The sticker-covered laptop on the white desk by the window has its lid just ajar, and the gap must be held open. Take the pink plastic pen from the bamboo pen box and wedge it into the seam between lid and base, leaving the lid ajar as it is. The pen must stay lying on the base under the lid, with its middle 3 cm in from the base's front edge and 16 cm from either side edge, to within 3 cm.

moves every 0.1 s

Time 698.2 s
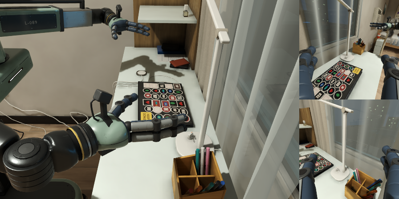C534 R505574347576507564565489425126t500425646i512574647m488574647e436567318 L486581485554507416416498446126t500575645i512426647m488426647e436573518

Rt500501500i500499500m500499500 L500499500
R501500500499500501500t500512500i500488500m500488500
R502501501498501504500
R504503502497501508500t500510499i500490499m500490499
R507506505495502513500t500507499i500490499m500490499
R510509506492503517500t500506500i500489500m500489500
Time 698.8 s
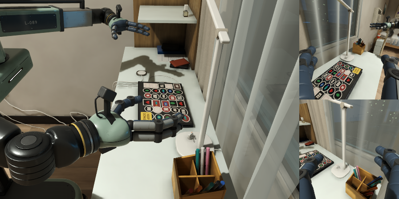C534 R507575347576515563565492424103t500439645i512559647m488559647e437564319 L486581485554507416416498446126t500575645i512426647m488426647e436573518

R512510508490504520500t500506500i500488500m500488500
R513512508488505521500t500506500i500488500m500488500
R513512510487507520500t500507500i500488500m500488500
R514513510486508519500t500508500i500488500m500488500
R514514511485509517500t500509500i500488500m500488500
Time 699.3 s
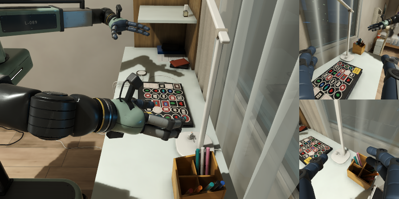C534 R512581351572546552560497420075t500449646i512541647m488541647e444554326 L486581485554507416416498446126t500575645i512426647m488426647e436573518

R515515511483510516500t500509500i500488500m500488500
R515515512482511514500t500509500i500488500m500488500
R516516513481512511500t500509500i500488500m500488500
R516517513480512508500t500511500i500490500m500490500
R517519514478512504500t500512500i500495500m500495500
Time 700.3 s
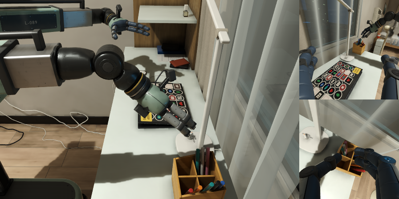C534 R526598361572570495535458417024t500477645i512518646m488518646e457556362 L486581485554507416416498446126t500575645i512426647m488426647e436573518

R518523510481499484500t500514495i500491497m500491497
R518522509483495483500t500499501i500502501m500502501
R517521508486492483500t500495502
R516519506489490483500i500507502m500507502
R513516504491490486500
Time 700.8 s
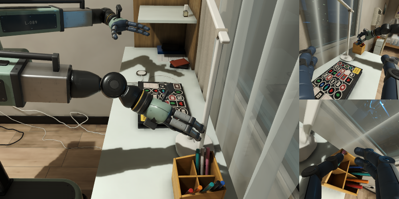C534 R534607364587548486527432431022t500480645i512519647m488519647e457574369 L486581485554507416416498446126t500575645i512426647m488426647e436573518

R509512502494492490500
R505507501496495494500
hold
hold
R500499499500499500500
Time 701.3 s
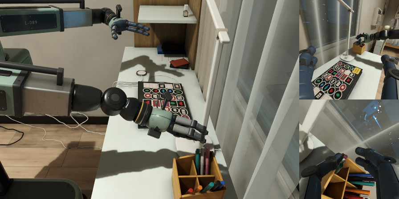C534 R537610365592539490525426438024t500479645i512520647m488520647e457581368 L486581485554507416416498446126t500575645i512426647m488426647e436573518

hold
hold
hold
R503503499
R506506498
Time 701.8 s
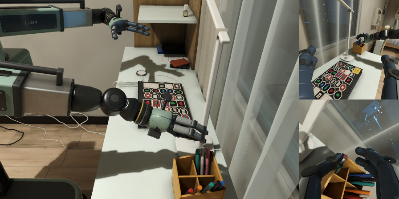C534 R537610365592539491525426438024t500479645i512520647m488520647e457581367 L486581485554507416416498446126t500575645i512426647m488426647e436573518

R510511497
R513514496
R513516495499500501500
R512515495t500505500i500495500m500495500
R509512495
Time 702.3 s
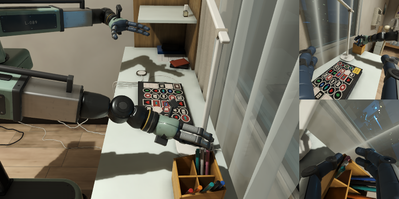C534 R541616364591539490526426438023t500480645i512520647m488520647e462585366 L486581485554507416416498446126t500575645i512426647m488426647e436573518

R506508496t500505500i500495500m500495500
Rt500505500i500495500m500495500
Rt500505500i500495500m500495500
Rt500505500i500495500m500495500
Rt500505500i500495500m500495500
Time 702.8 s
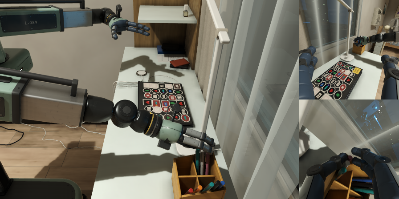C534 R543618363591540490526426438007t500488645i512512647m488512647e463587366 L486581485554507416416498446126t500575645i512426647m488426647e436573518

Rt500505500i500495500m500495500
Rt500499500i500494500m500499500
Rt500502499i500499499m500497499
Rt500506497i500497498m500495497
Rt500508497m500494497
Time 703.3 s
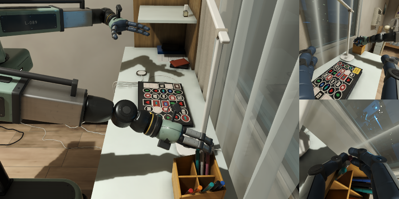C534 R543618363591540490526426438001t500489646i512506646m488510647e463587366 L486581485554507416416498446126t500575645i512426647m488426647e436573518

Rt500506498i500499499m500496498
hold
Rt500504498m500496499
R500496500
R500490501
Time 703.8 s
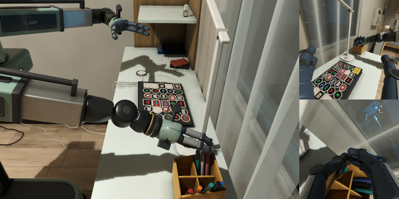C534 R543618363591540490526426438000t500491645i512505645m488510647e463587366 L486581485554507416416498446126t500575645i512426647m488426647e436573518

R500478502
R500466502
R500455503
R499449503
R499446504
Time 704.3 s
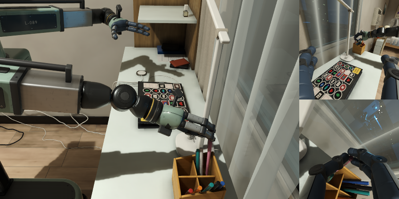C534 R543604364591540490526426438000t500491645i512505645m488510647e463576366 L486581485554507416416498446126t500575645i512426647m488426647e436573518

R500446503
R500453503
R500463502
R500478501
Rt500503499m500494498
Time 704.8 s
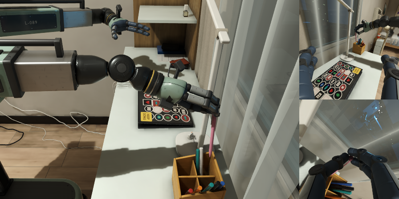C534 R543587365591540490526426439000t500491645i512505645m488510647e462561367 L486581485554507416416498446126t500575645i512426647m488426647e436573518

hold
hold
hold
hold
R497499501498499501500
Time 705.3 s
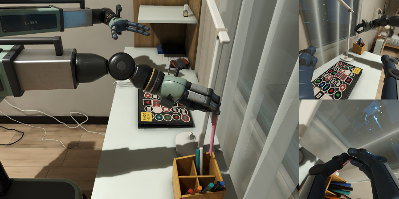C534 R543586365591540490526426438000t500491645i512505645m488509647e462561367 L486581485554507416416498446126t500575645i512426647m488426647e436573518

R493498503496498502500
R487498507491495504500
R481498510488493507500
R474500515484490509500
R470501519482489510500
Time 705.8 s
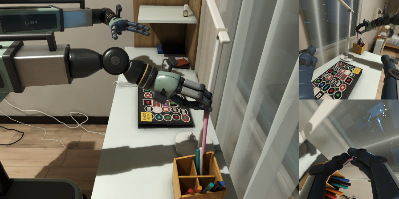C534 R537586368589545492535421450000t500491645i512505645m488509647e458558369 L486581485554507416416498446126t500575645i512426647m488426647e436573518

R466503522481488510500
R465506526481487511500
R463508529481487511500
R462511532481486511500
R461513534482486510500
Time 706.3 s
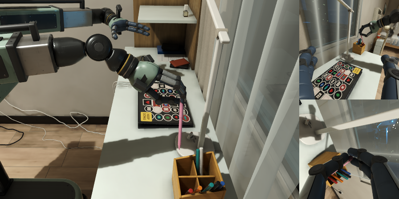C534 R522589380583556493554418482000t500491645i512505645m488509647e448555377 L486581485554507416416498446126t500575645i512426647m488426647e436573518

R461516536482486510500
R461518539482485510500
R460520540482485510500
R460521542483484510500
R460522542484484509500
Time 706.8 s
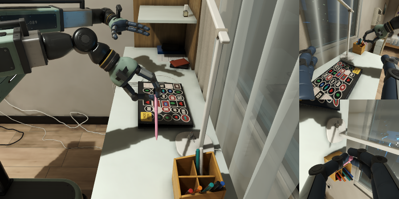C534 R505597396575566494565426516000t500491645i512505645m488509647e437557389 L486581485554507416416498446126t500575645i512426647m488426647e436573518

R460524544484483509500
R460525544484482509500
R461526544484482509500
R462526544484482508500
R463527544484482508500i500499500
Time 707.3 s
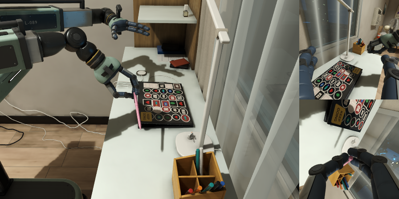C534 R489608415568573496566442548000t500491645i512505645m488509647e427562403 L486581485554507416416498446126t500575645i512426647m488426647e436573518

R464527544485482508500
R465528543485481508500
R466527542486480507500
R468527540486480507500
R470526538487480506500i500501500
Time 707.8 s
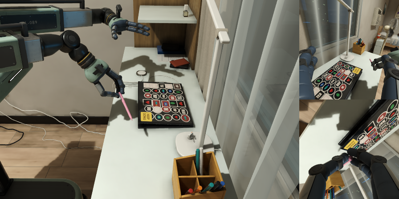C534 R474620434561579497553462576000t500491645i512504645m488509647e420568417 L486581485554507416416498446126t500575645i512426647m488426647e436573518

R472526536487480506500
R474525534487479506500
R476524532486479505500
R478523530486479505500
R480522527486479505500
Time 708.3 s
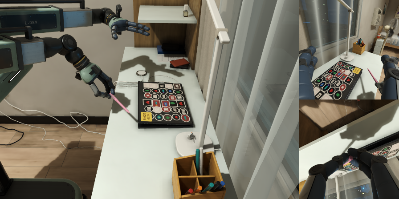C534 R463631448556583498530483594000t500491645i512505645m488509647e415575429 L486581485554507416416498446126t500575645i512426647m488426647e436573518

R482521525487479505500
R485519522488479504500
R487517519488479503500
R489516516488478503500
R491515514487478503500
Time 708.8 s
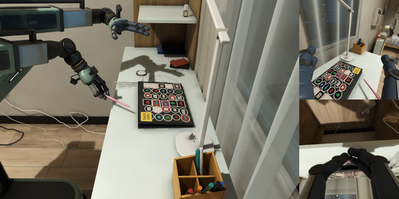C534 R456639458551586498500502600000t500491645i512505645m488509647e412581438 L486581485554507416416498446126t500575645i512426647m488426647e436573518

R493513512487478503500
R494511510487479503500
R496509507488480502500
R497507504489482502500
R499505502492486501500
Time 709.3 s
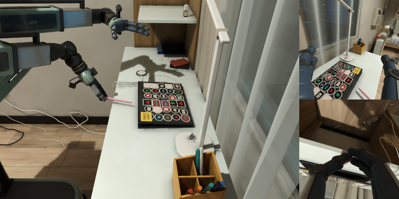C534 R454644462549587497470520593000t500491645i512505645m488509647e412585442 L486581485554507416416498446126t500575645i512426647m488426647e436573518

R499503501494490501500
hold
hold
R500499500500499500500
hold
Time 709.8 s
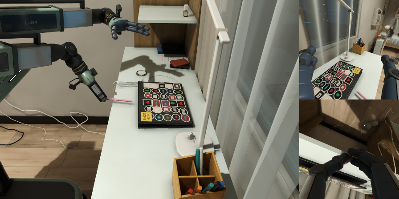C534 R454645463549587497461524589000t500491645i512505645m488509647e412585443 L486581485554507416416498446126t500575645i512426647m488426647e436573518

hold
R501499499
R502499499
R505499498500500501500
R510500498499499502500
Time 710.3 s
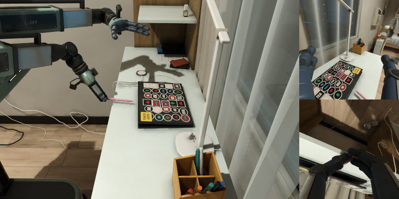C534 R454645462548588497461524589000t500491645i512505645m488509647e412585443 L486581485554507416416498446126t500575645i512426647m488426647e436573518

R516500497
R523500496
R527500495
R532500494
R535501494
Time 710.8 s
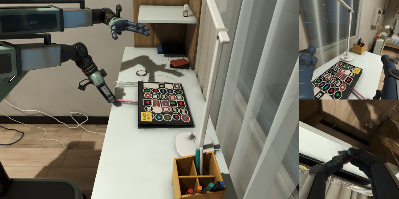C534 R465646461547588497460525588000t500491645i512505645m488509647e421585443 L486581485554507416416498446126t500575645i512426647m488426647e436573518

R538501493
R539501493
R537500493
R532500494
R524500496500499500500
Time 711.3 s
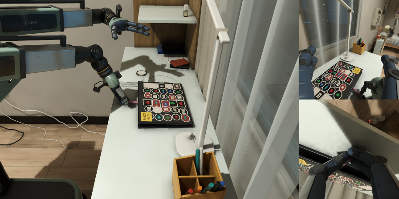C534 R480646458547588497460525588000t500491645i512505645m488509647e434586441 L486581485554507416416498446126t500575645i512426647m488426647e436573518

R516500497
R510499498
hold
hold
hold
